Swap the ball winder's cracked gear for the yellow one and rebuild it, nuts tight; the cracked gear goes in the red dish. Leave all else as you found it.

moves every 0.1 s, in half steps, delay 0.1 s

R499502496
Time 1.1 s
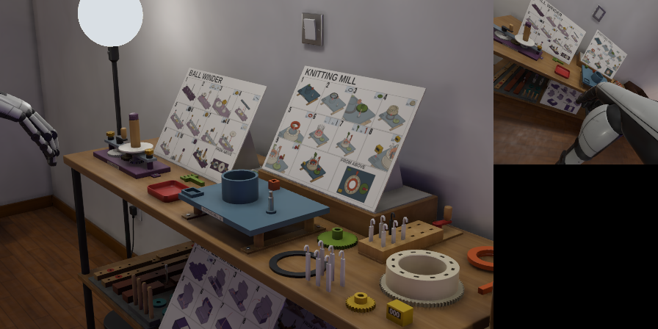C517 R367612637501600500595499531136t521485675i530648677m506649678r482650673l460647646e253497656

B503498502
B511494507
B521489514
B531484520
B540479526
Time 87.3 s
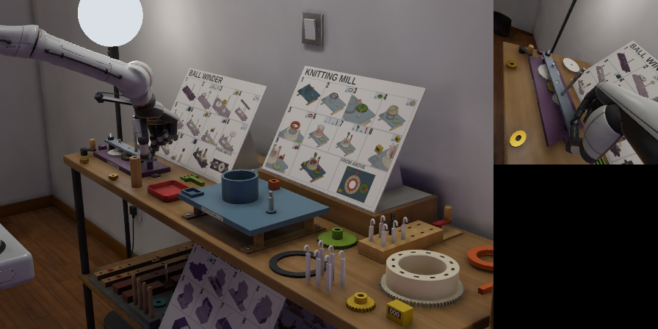C517 R428645747500600500522500598005t524547655i526585657m509562605r486557594l469556584e340546667

Rt501502499i500498499m500500498r500500498l501500498
Rt501504498m500499495r500500496l501501496
Rt500505498i500497499r500500496
Rm500500495r500500496l501501496
Rt500504499m500500495r500500496l501501497
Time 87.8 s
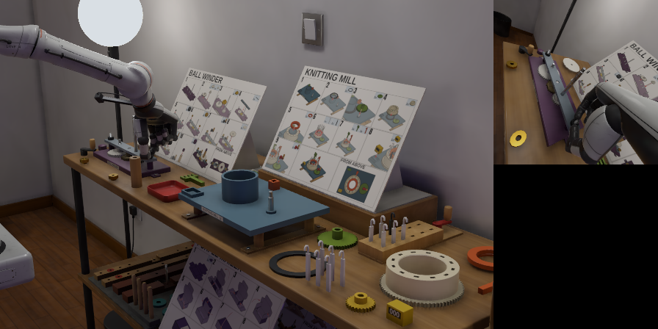C517 R428645747500600500522500598004t524547654i525584656m509561600r486557589l470557580e340546667

R499500498r500501496l500501497
R499498498m500500496r500501496l500501497
R499496498m500501496r500501496l500501497
R500492500
R500486500i501496499m500501497r499502498l500501498
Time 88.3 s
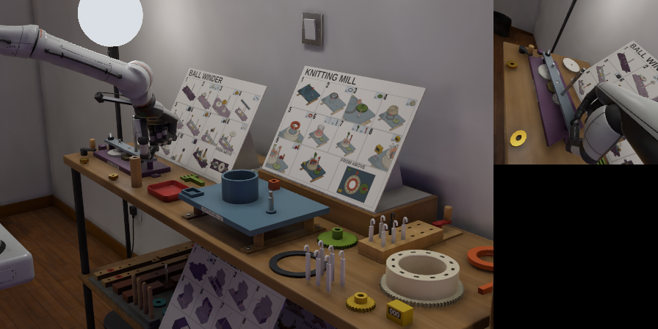C517 R428645747500600500522500598004t524548654i525584657m509562593r486558583l470558575e340546667

R499480498
R499476498
R498472499
R493474496
R487482491501498502500
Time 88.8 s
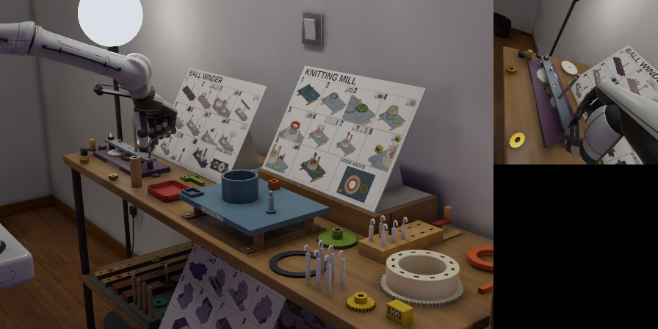C517 R427638747501600500522500598004t524548654i526584657m509562591r486559582l469559574e337546666

R468494482501496502500
R444502472500496500500
R424510466500492500500
R414518469500490500500
R414532490501486502500
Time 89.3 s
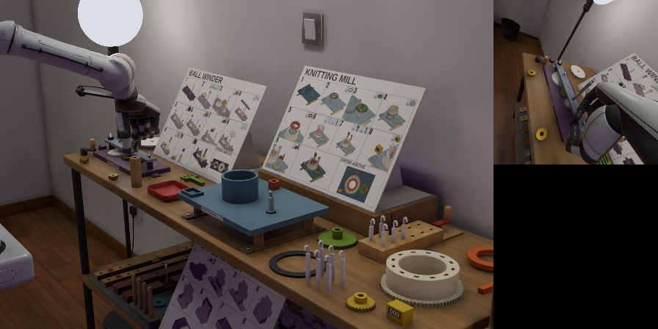C517 R412640740501600501516499599004t524548654i526584657m509562591r486559582l469559574e324545659

R418544513499482502500
R433552534499482502500
R444554545501482502500
R461546538501486502500
R474536524501492502500
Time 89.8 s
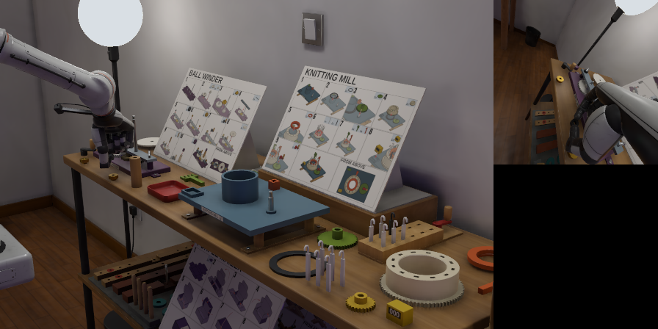C517 R394653748501600500501500600004t524548654i526584657m509562591r486559582l469559574e324545659

R487526512502496501500
R497518503
hold
hold
R500500500
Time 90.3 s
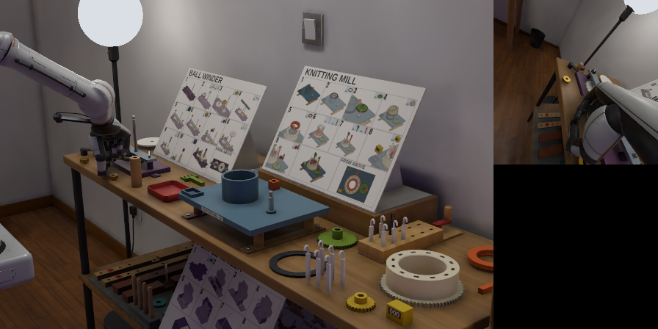C517 R393658750500600501499499600004t524548654i526584657m509562591r486559582l469559574e326545660

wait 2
R499500498
Rt500502500i500498499
Rt500499500i500499500
Ri500501500
Rt500498500i500502500
Rt500498500i500503500
Rt500497500i499503500
Rt500495500i499507500m500499505r500499503l500499502
Rt501498500i499508500m500500509l501497507
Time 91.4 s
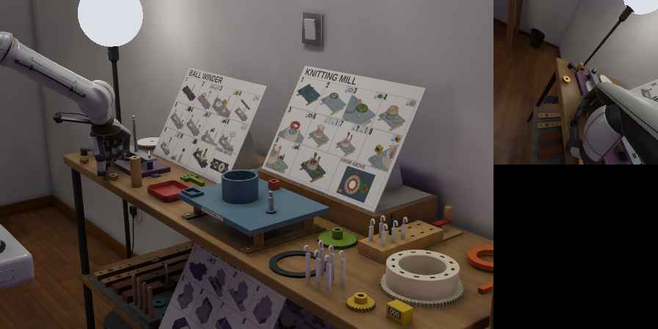C517 R393658750500600501499499600009t524544655i525586656m509562591r486559582l469559574e326545660

Rt500499500i499507500m500500509r501496505
Rm500500508r500497505l500500504
R500490500m500500505r500498505l500500502
R499478502m500500504l500500502
R492468517500502500500i500498500r500500502l501499504
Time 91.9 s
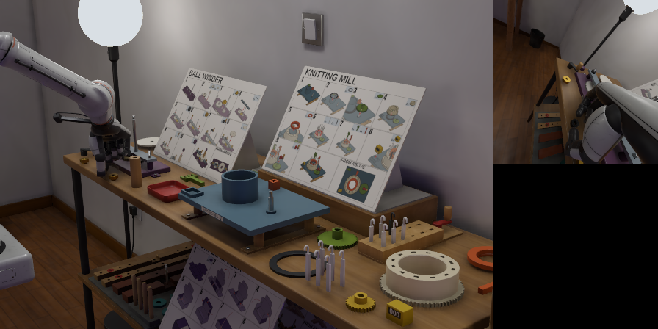C517 R393656750500600501499499600015t524542655i524594656m509562604r486555590l469557581e325545660

R481466541500506500500i500497500r500501502l501500502
R473462564500510500500r500501502l501499502
R465456581500512500500r500501502
R463452588500514500500i500499500r500501502
R462452590502514499500
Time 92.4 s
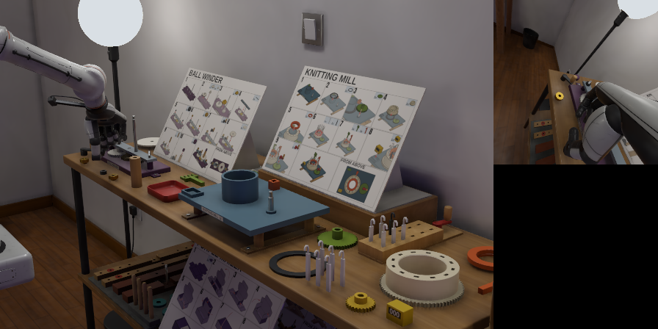C517 R386646766500600500507500600014t524542655i524592656m509562605r486556593l470555585e325545660

R473456595502514499500
R493464598502512499500
R514474598502510499500
R534488588504508499500
R538500566504506499500
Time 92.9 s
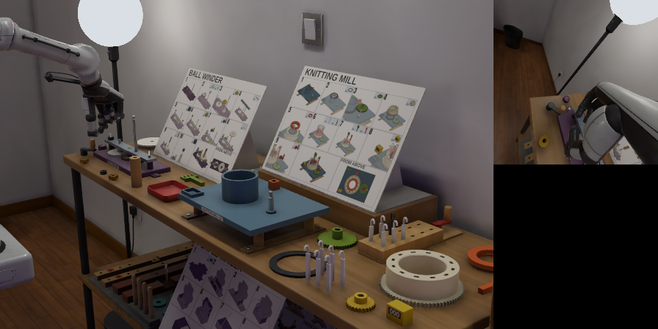C517 R383637792500600499519501598013t524542655i524591656m509562605r486557594l470555585e333547675

R529506542
R514506521504502499500
hold
hold
hold
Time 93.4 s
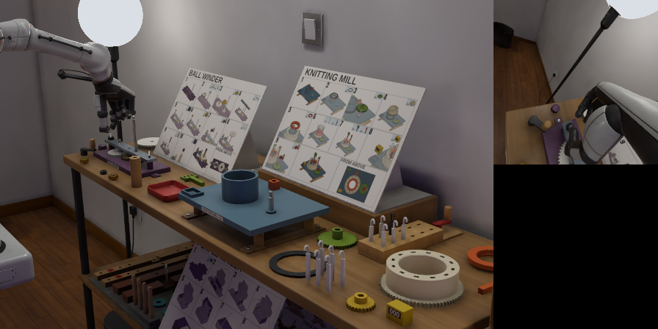C517 R388638801500600500521500598013t524542655i524591656m509562605r486557594l470555585e336548680

hold
hold
R501498498
R503498497
hold
hold
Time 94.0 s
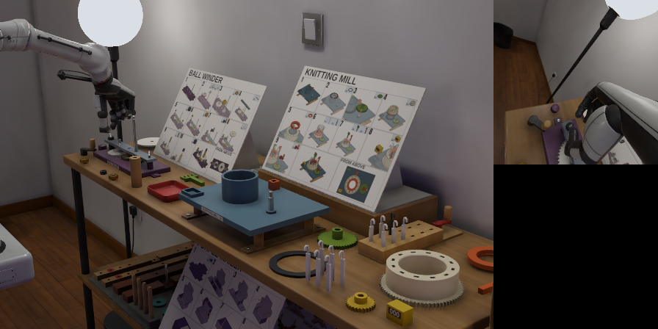C517 R388638801500600500521500598013t524542655i524591656m509562605r486557594l470555585e336548680

hold
R499510498
R499524498
R499532498
R499528498
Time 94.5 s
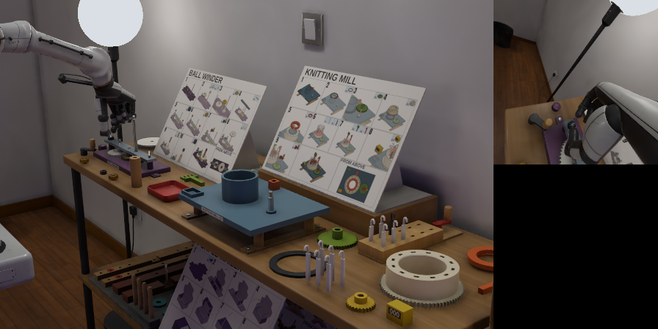C517 R389643801500600500521500598013t524542655i524591656m509562605r486557594l470555585e337549681

R499516496
hold
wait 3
R499500498
Rt500504500i500495500
hold
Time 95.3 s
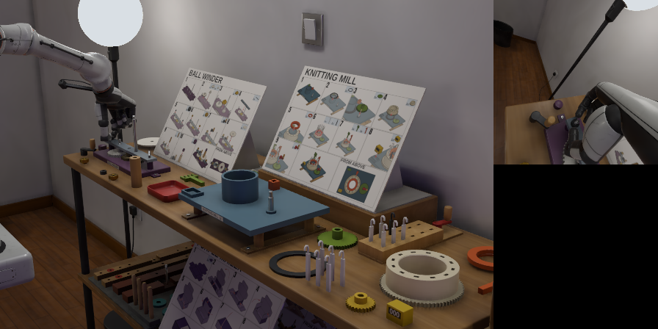C517 R388645801500600500521500598012t524543655i525590656m509562605r486557594l470555585e337549682

Rt500504500
Rt500503500i500495500
hold
Rt500503500i500496501
R501500498t500500499i500499500r500500499l500500499
Rt501502498i501498498m500500496r500501496l500501497
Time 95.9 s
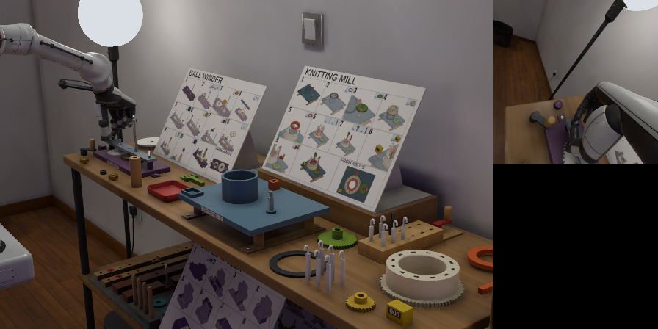C517 R388645801500600500521500598005t524547655i525584657m509562605r486557594l470555585e337549682

Rm500499495r500500496l501500496
Rt501504499i501496499r500500496l501501496
Rm500500495r500500496l501501496
Ri500497500m500500495r500500496
Rr500501496l500501497
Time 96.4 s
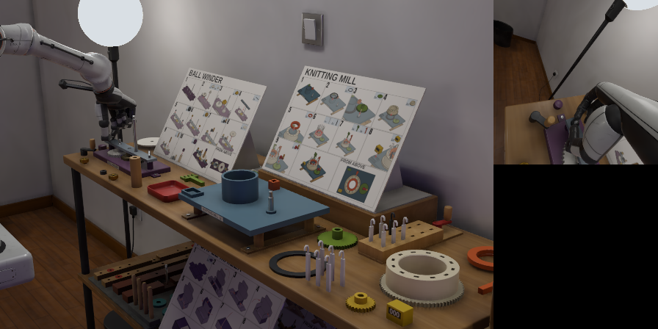C517 R389645801500600500521500598004t525547654i526584656m509561597r486557587l470557579e337549682

R499496498m500500496r500501496l500501497
R499494498
R499488498m500501497r499501497l500501497
R499482498t500504499i501496499m500502498r499502498
R501476498
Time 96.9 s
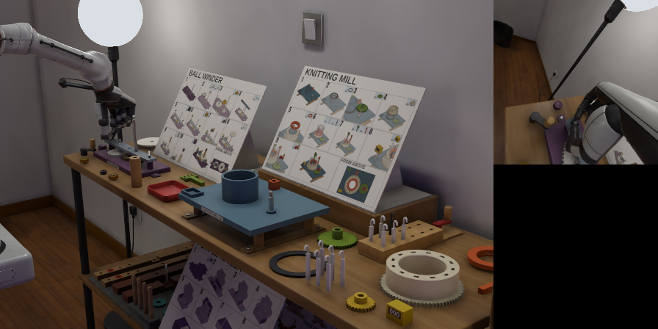C517 R388643801500600500521500598004t525547655i526584657m509562593r486559582l469558575e337549681

R501472496
R500472494
R499476490
R499484473
R496492451500496500500
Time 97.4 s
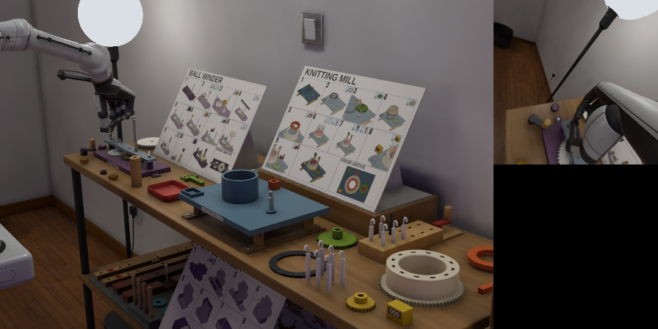C517 R388637798500600500521500598005t525547655i526583657m509563592r486560582l469559574e335548678

R494500429500494500500
R493508412498492501500
R490522407499488502500
R485540413499484502500
R484554421498482501500
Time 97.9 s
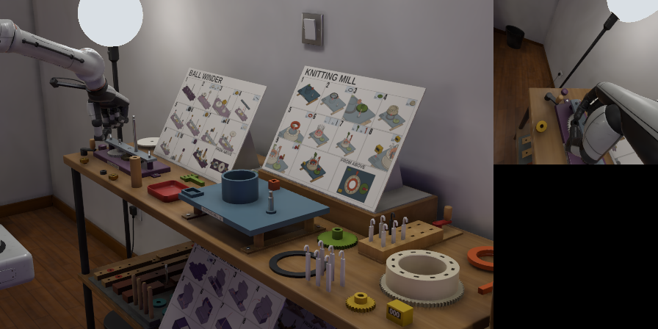C517 R386642776500600501512499599005t524547655i526583657m509563592r486560582l469559574e328545664

R483560428498482501500
R485556442499484502500
R490544459499488502500
R495532476
R497524490
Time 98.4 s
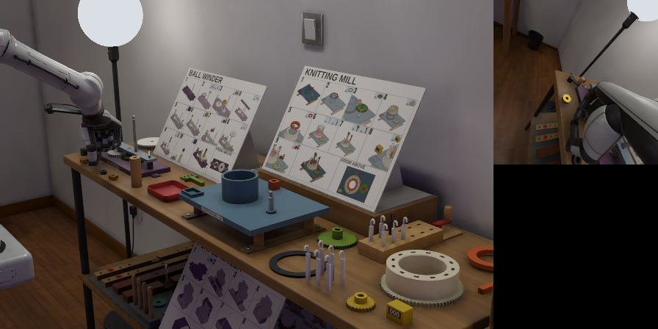C517 R383656763500600501499499600005t524547655i526583657m509563592r486560582l469559574e326545661

R499514496
R499504498498500501500
hold
hold
hold
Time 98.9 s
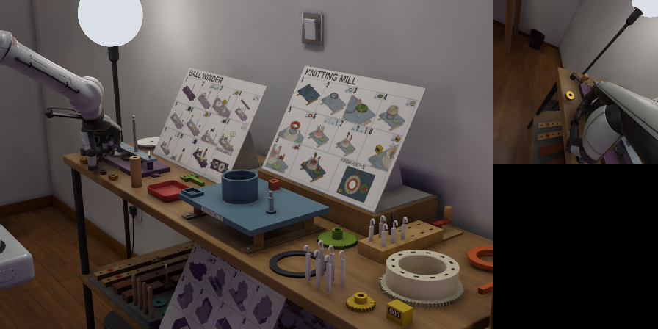C517 R383658763500600500499500600005t524547655i526583657m509563592r486560582l469559574e327545662

hold
R500500500
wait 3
Rt500502499i500498499
Rt501500500i500499500
Rt500499500i500501500
Rt500498500i500502500
Rt500498500i500503500
Rt500497500i500503500
R500500500t500495500i499507500m500499505r500499503l501498503
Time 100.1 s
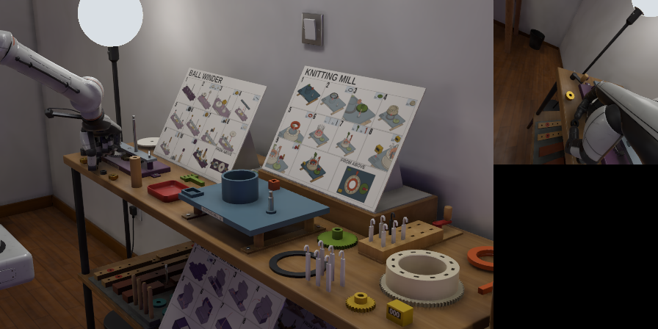C517 R383658763500600500499500600009t525544655i526586657m509563592r486560582l469559574e327545662

Rt500498500i498508500m500499508l501497504
Ri498507500m499500509r500498509l501497505
R499500498m499500508l501497504
R499494498r500499506l500500502
R499480498r500500503l500500503
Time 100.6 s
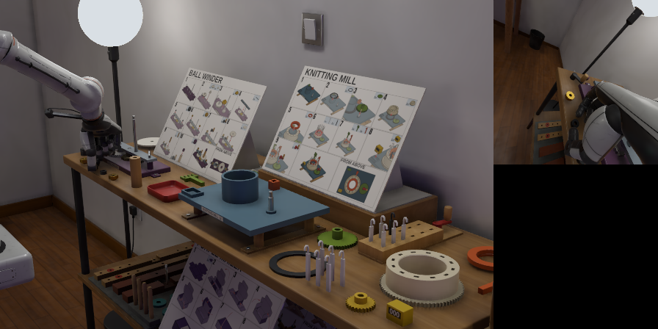C517 R383657763500600500499500600015t525542655i524594656m509562603r486557591l470554580e327545662

R499462498i500498500m500500502r500500503
R499446498i500497500r500500502
R502446499l501500502
R502456499l501501502
R499474498
